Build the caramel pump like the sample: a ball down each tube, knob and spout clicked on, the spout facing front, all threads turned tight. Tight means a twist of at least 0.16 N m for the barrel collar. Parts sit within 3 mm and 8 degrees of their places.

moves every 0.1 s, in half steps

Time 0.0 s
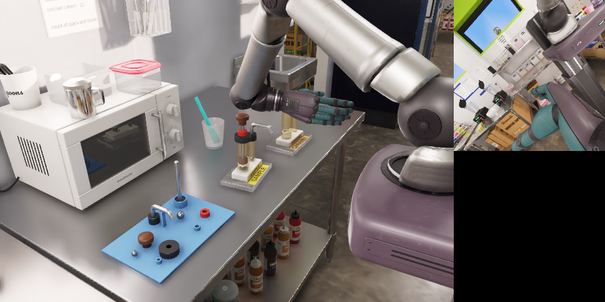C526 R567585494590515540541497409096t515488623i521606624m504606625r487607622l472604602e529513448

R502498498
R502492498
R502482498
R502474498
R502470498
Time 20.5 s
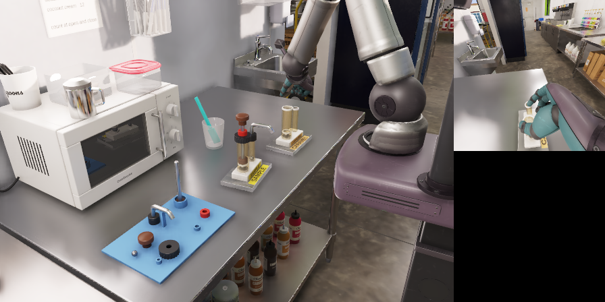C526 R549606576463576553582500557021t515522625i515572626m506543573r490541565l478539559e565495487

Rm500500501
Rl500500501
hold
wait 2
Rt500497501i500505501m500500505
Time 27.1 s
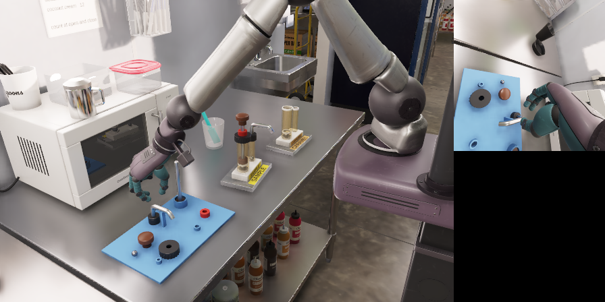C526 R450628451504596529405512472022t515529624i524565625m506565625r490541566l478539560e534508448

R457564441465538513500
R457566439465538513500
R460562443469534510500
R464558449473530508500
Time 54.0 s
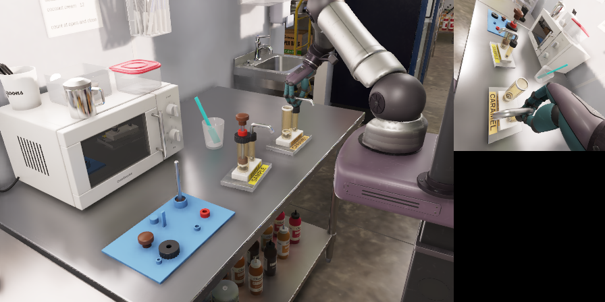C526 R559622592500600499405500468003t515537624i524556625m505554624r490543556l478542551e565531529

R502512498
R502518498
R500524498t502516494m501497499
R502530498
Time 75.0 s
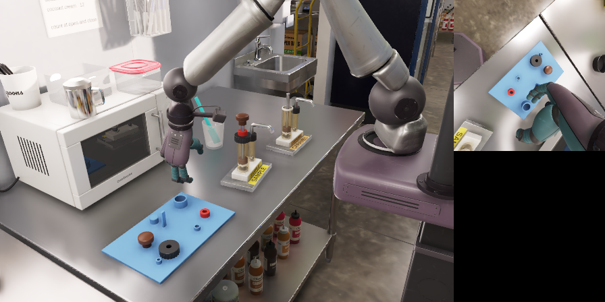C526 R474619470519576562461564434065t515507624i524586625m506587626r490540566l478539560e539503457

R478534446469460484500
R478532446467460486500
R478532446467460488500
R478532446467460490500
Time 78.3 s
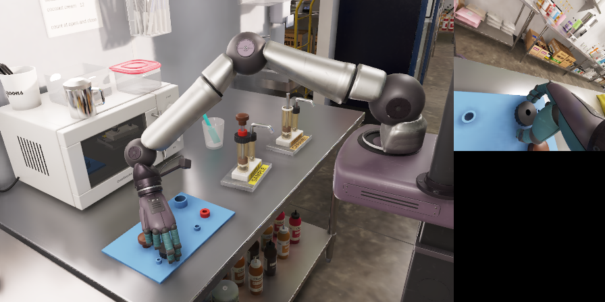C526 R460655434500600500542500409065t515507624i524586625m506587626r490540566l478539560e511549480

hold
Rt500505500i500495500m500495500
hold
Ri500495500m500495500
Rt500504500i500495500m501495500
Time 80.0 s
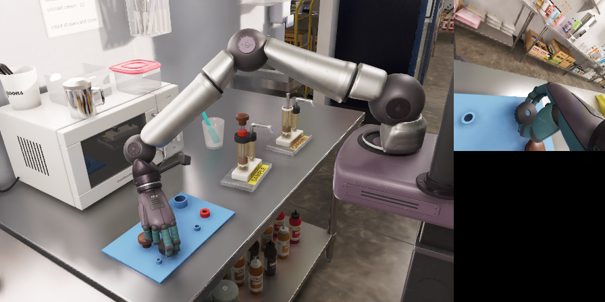C526 R460651434500600500542500409043t515516624i524575625m506574625r490540561l479540555e512547480

R504450502
Rr500501497l500500498
R502482500
hold
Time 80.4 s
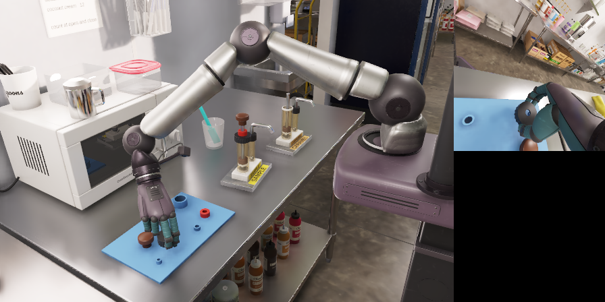C526 R460646434500600500542500409043t515516624i524575625m506574625r490541558l479540553e513543481

R502496500r500501498l500501499
hold
hold
R508488519r499501499l500501499
R513476543
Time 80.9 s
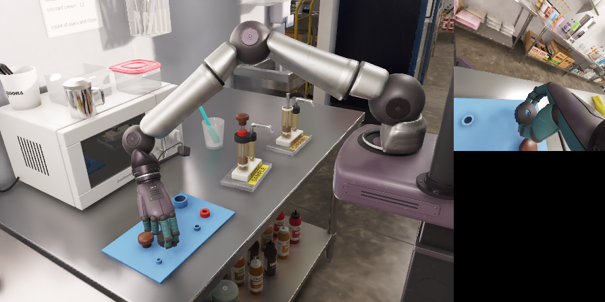C526 R460646435500600500542500409043t515516624i524575625m506574625r490542556l478541551e514543481

R522458575
R530444600500502500500
R535436618500504500500
R538430627500506500500
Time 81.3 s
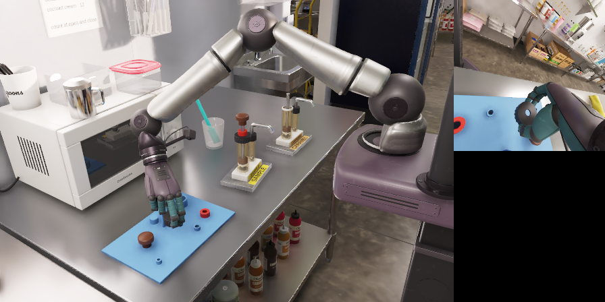C526 R463640445500600500541500409043t515516624i524575625m506574625r490542556l478542551e519536489

R538428631500508500500
R540428631500510500500
R540428633502512500500e564450545
R542430633502514500500e563452541
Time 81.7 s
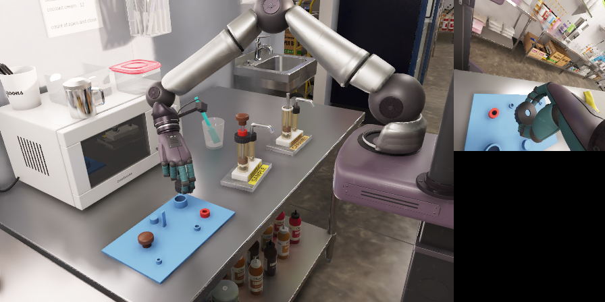C526 R469628468499600499536500407043t515516624i524575625m506574625r490542556l478542551e529528498

R544430633500518498500e563456537
R544430631500520498500e563462537
R544430631500522500500
R546430631500524500500
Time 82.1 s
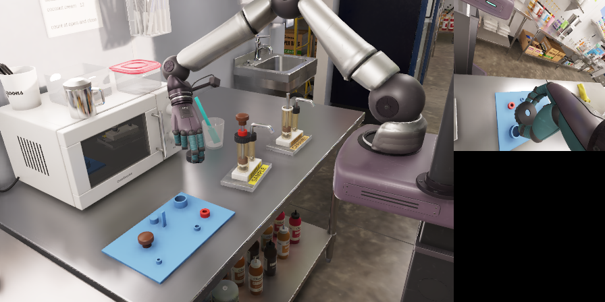C526 R474618486500600500528500404043t515516624i524575625m506574625r490542556l478542551e539521504

R550432631500526500500
R552432630500528500500
R554434630500530500500
R558436628500532500500
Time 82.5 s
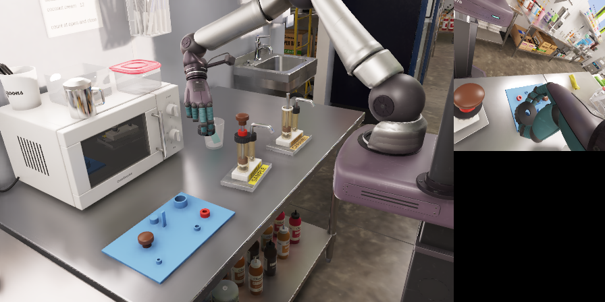C526 R482606509499600500513500401043t515516624i523575625m506574625r490542556l478542551e550517509

R568440625500534498500
R577446620500536498500
R589456616502538498500
R599464611502540500500
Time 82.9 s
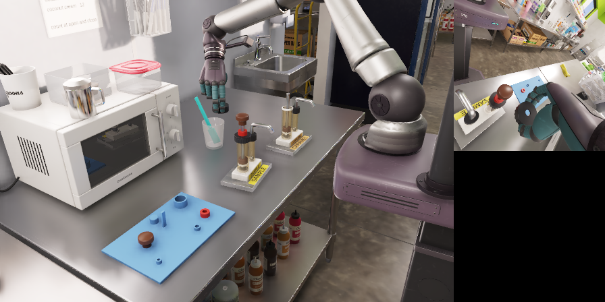C526 R493598529500600499494499400043t515516624i523575625m506574625r490542556l478542551e560514513

R607474608500542500500
R612482604500542500500
R616488601500544500500
R620494599500544500500
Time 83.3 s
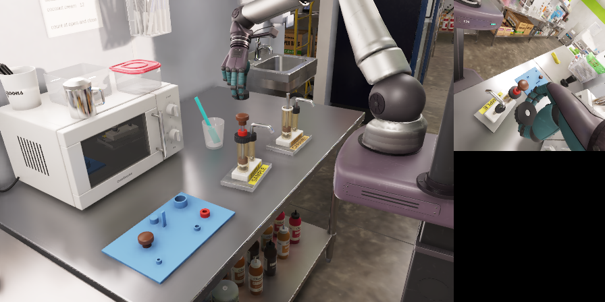C526 R509594546500600500471500404043t515516624i523575625m506574625r490542556l478542551e571511515

R622498597500544500500e559494512
R624504595500544500500
R623508593502544500500
R621512589502544500500
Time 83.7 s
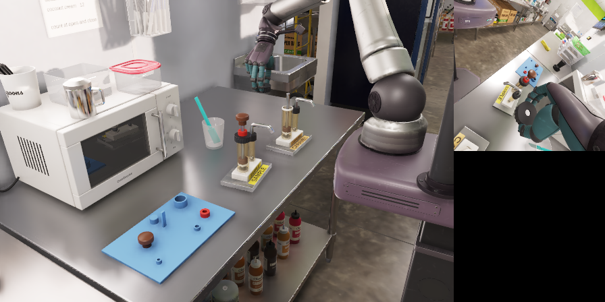C526 R528595561500600499449499414043t515516624i523575625m506574625r490542556l478542551e581510517

R617518585502542498500
R606522578500538498500
R585530562500530500500
R562530543500520500500
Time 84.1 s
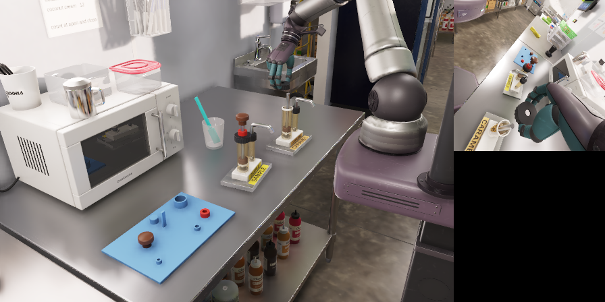C526 R545598574500600500432500427043t515516624i523575625m506574625r490542556l478542551e588513521

R536524521
hold
R506504502
hold
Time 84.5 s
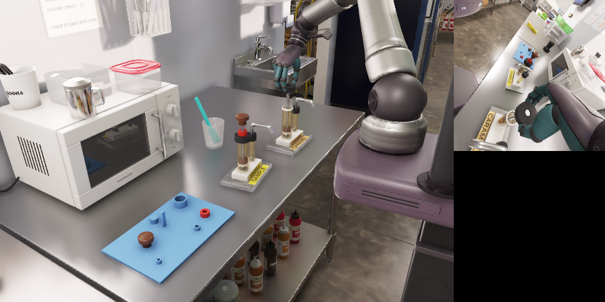C526 R549601578500600500429500430043t515516624i523575625m506574625r490542556l478542551e590515523

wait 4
R500498494
R499498492
hold
hold
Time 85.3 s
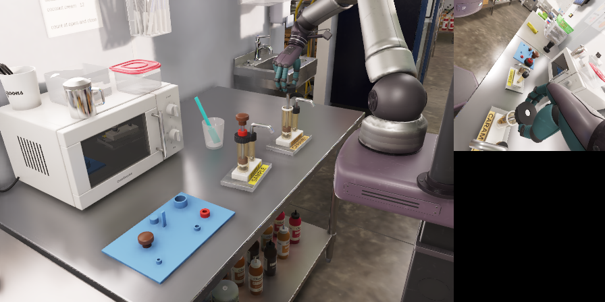C526 R549601577500600500429500430043t515516624i523575625m506574625r490542556l478542551e590515523

R500498496
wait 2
R500506496
R502514498
R502524498
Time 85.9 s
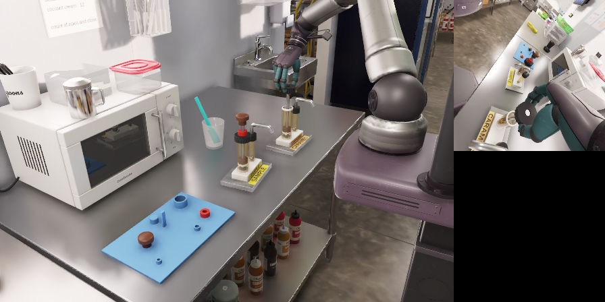C526 R549602577500600500429500430043t515516624i523575625m506574625r490542556l478542551e590515523

R502528498
R502534496
R500538496
R500546496
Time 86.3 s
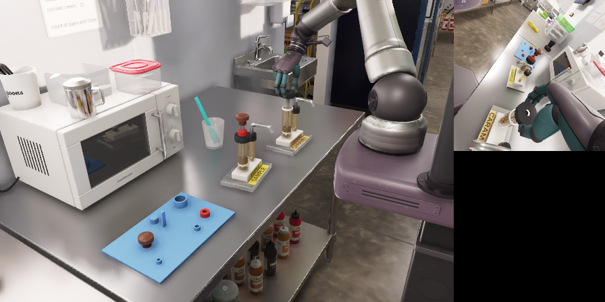C526 R549607577500600500429500430043t515516624i523575625m506574625r490542556l478542551e590517525

R500552494
R500552494
R500544494
R500534496i499490498m500492499r500501500
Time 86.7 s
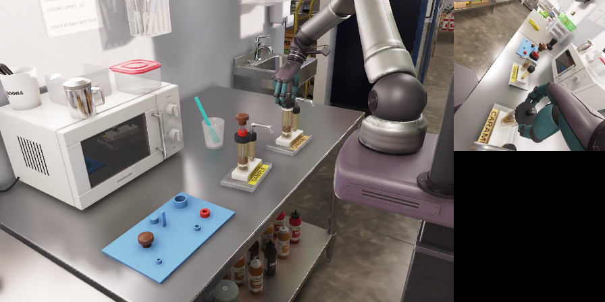C526 R549615577500600500429500430043t515516624i523575625m506574625r490542556l478542551e590520527

R500526496
hold
hold
hold
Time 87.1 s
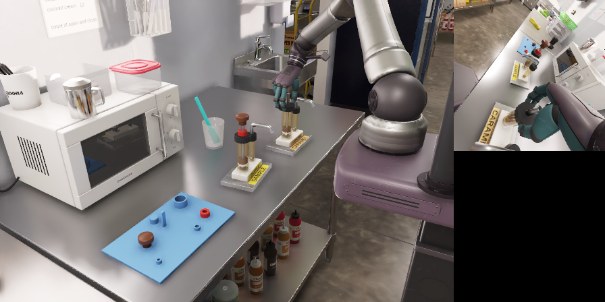C526 R549619577500600500429500430043t515516624i523574625m506574626r490543556l478542551e590521528

R500500498500526500500
R500500498500556500500
R500500498500592500500
R500500498502618500500
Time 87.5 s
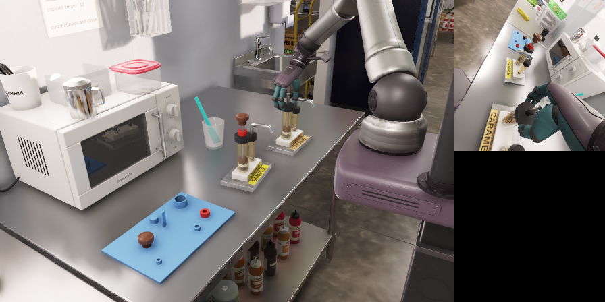C526 R549619577500600500415500447043t515516624i524574625m506574626r490543556l478542551e592518526

R500500498502634500500e515426431
R502500498500642500500
R502500498500644500500
R502500500500646500500
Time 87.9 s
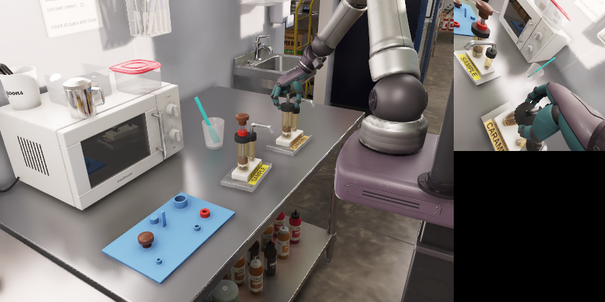C526 R549619577500600500401500516043t514515624i524573625m506573626r490543556l478542551e594507515

R504500498500646500500
R504500498500642500500
R504500496502618500500
R504500496502590500500
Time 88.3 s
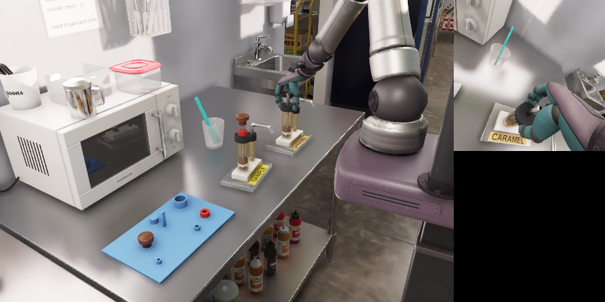C526 R549619577499600499439500579043t513515624i523573625m506573626r490543556l478542551e589500505

R504502496500566498500
R504502496500556498500
R502502496500552498500
R502504496500550500500e366510454
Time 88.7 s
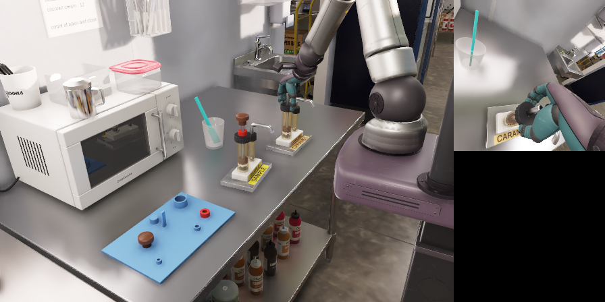C526 R549619577500600500469500595043t514516624i524574625m506574626r490543556l478542551e576498500

R502504496500550500500e345524446
R502502496500548500500t504518497m500492498
R502502496500548498500e326558429
R502502496500548498500
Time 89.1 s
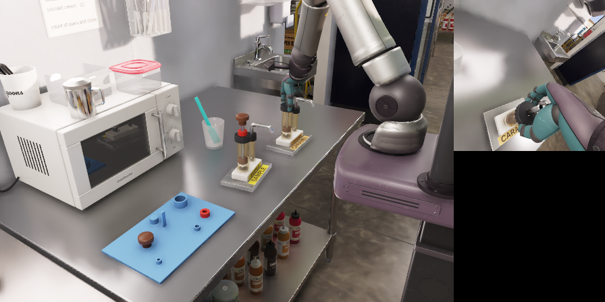C526 R549619577499600500495500600043t515516624i524575625m506574626r490543556l478542551e553502491

R500502498500550498500
R500502496500554498500
R500502496500568498500
R500500496500582498500
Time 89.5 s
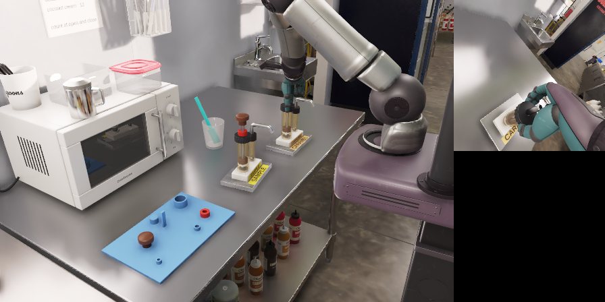C526 R550619577499600500523501597043t516516624i524575625m506574626r490543556l478542551e527518479

R500500496500598498500
R500500496500614498500
R500500496500630498500
R500502496500640498500
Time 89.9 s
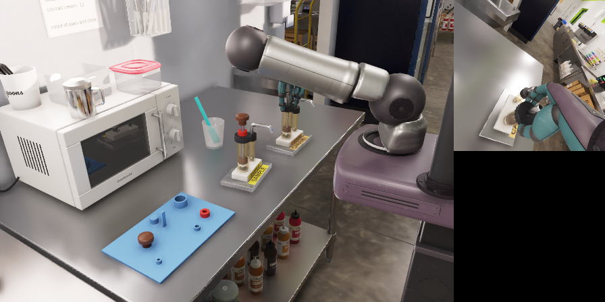C526 R550619577499600500571501570043t515516624i524575625m506574626r490543556l478542551e510548472

R500502496500646498500e498610582
R500502496500646498500
R500502496498640498500e533554616
R500500496498624498500
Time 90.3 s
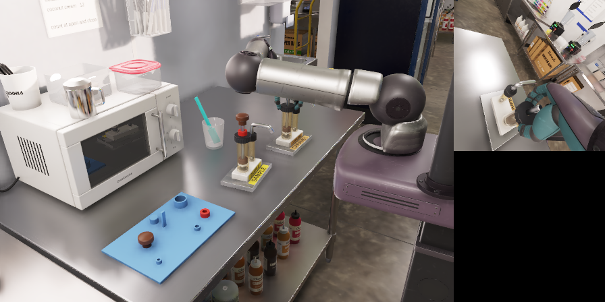C526 R549619577499600501600501501043t515517624i524575625m506574626r490543556l478542551e510562485

R500500496498598498500
R500500496498562500500
hold
Rt501518497
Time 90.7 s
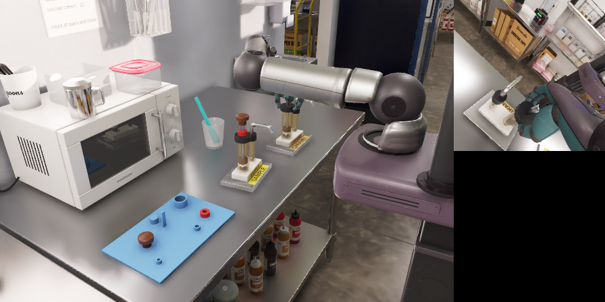C526 R549619576500600501591500459043t516516624i524575625m506574626r490543556l478542551e515564497

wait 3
Rt500511499i499494499m500495499
Rt500502500i500499500m500499500
Rt500498500i500502500m500502500
Rt500497500i500504500m500504500
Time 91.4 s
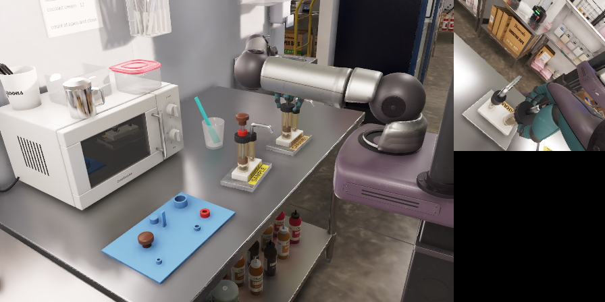C526 R549619576500600500591500458046t516515625i524576625m506575626r490543556l478542551e515564497

Rt500493500i500508500m500510500r500499501l500499501
Rt499493500i500509500m500510500r500499502
Rt499496500i500505500m500506499r500498506l501498505
Rr500499504l501499504
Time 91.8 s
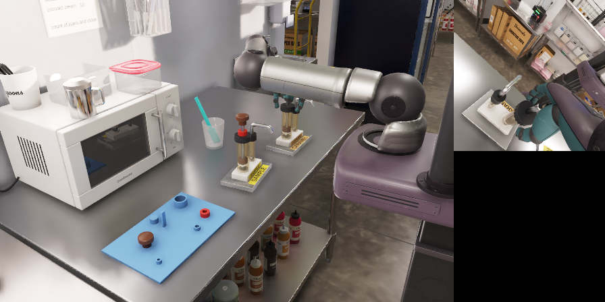C526 R549619576500600500591500458062t516508625i524585625m506585626r490542558l478540553e515564497

R504498500500492500500r500497504l501498504
R504500500500468500500r500498504l501499503
R502500500500436500500e474498444
R502500500500402500500
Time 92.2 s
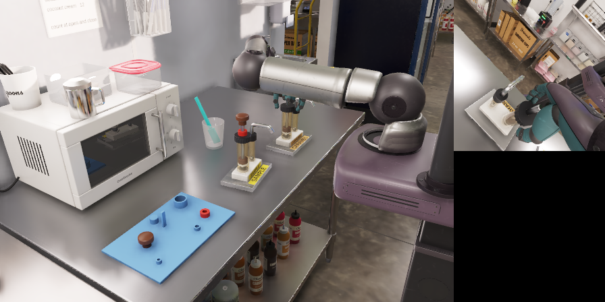C526 R549620576500600500595500470062t515508624i524585625m506585625r490539564l479539557e514564494

R502498500500378500500r500501501l500500502e462480391
R502496498500364500500r500501501
R504496498502358498500r500501501e480438393
R502496500502358498500
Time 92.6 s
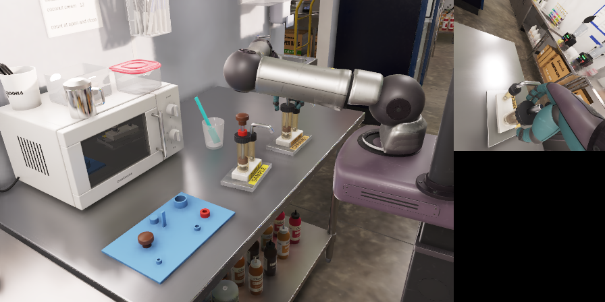C526 R549620577498600499593502537062t515508624i524585625m506585625r490540565l479539559e509558478

R504498500504362498500r500500501
R504498500504374498500
R506500500504384500500e598302529
R504500500504400500500
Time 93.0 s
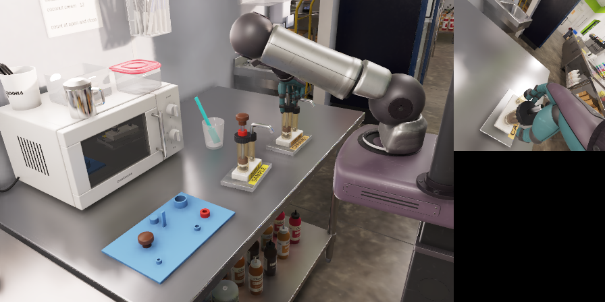C526 R549620577499600499553502585062t515508624i524585625m506585625r490540566l479539559e516534474

R504498500504416500500
R502496500502432498500
R502494500502440498500
R500494500502444500500e678404577
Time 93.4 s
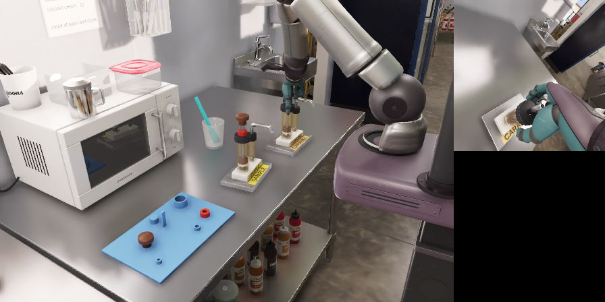C526 R549620577500600499511501599062t515508624i524585625m506585625r490540566l479539559e539509485

R500494500502444500500e686424576
R500492500502444500500e680446568
R498490500502442500500e653468556
R498492500502440502500
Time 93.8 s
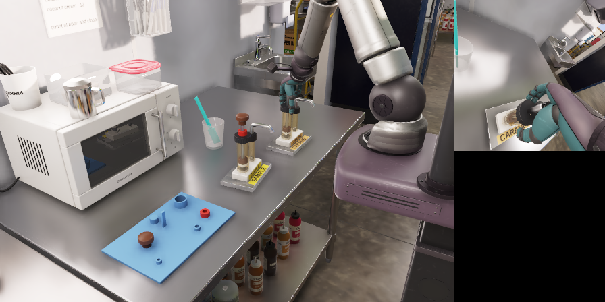C526 R549620577500600499478501597062t515508624i524585625m506585625r490540566l479539559e566499497

R498492500502440502500
R500496500502434502500
R500496498500414500500
R500500498500388500500
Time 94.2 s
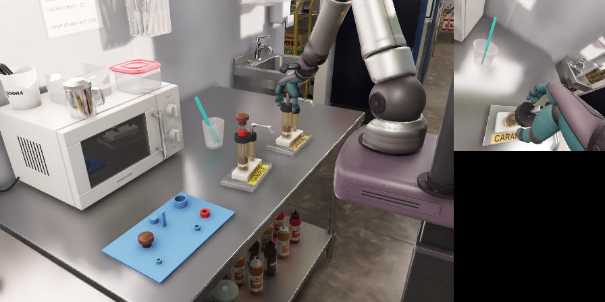C526 R549619577500600500445500584062t515508624i524585625m506585625r490540566l479539559e575499502

R502500498500370500500
R504500496498360500500
R506500494498356500500
R506500494498356500500
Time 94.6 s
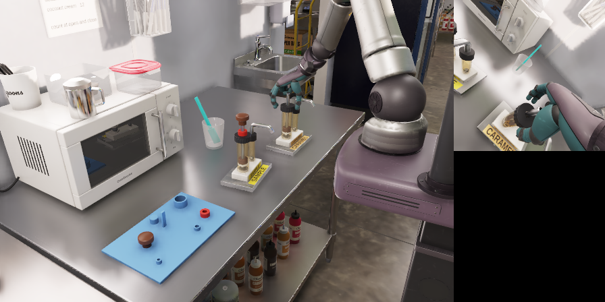C526 R548619577500600501404500527062t515508624i524585625m506585625r490540566l479539559e579505511

R506502494498356500500
R506502494498360500500
R504500494498374500500
R506500496498398500500
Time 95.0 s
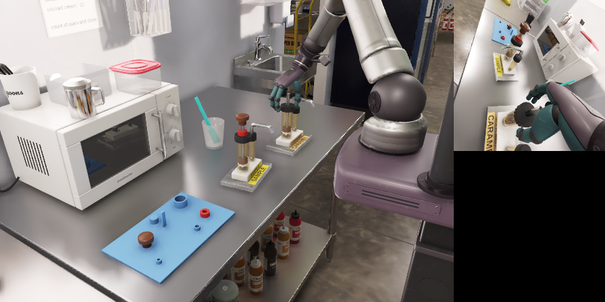C526 R548619577500600500408500461062t515508624i524585625m506585625r490540566l479539559e580516522

R504498496500434500500
hold
R500498498500486500500
hold
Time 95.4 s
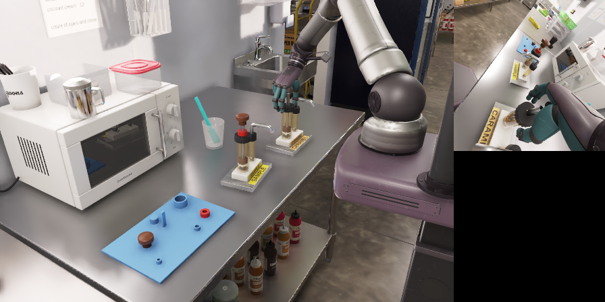C526 R549619577500600500428500430062t515508624i524585625m506585625r490540566l479539559e578520526

hold
hold
Rt500505500i500495500m500495500
hold
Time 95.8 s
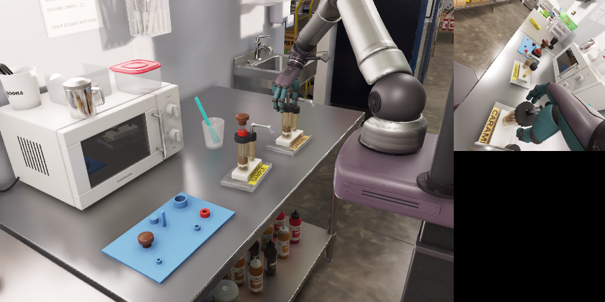C526 R549620577500600500429500430060t515509625i524584625m506584625r490540566l479539559e578521526

Ri500495500m500495500
Rt500504500i500495500m500495500
Rt500504500i500495500m500495500
Ri500495500m500495500
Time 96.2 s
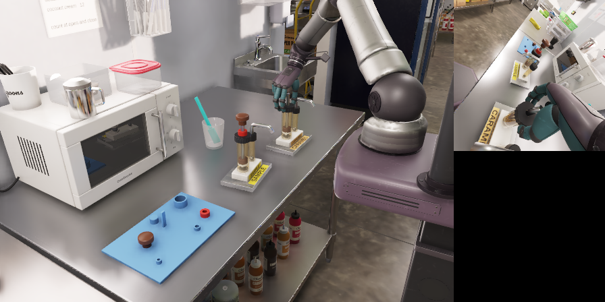C526 R549620577500600500429500430049t515514625i524578625m506578625r490540566l479539559e578521526

Rt500499500i500495500m500495500
Rt499500500i499500500m500501500
Rt500508499i499497499m500498499r500500499l500501499
Rt501516498i499495499m500496499r500500497l501501498
R502498498500506500500t501519497i500492499m500492498l501500497
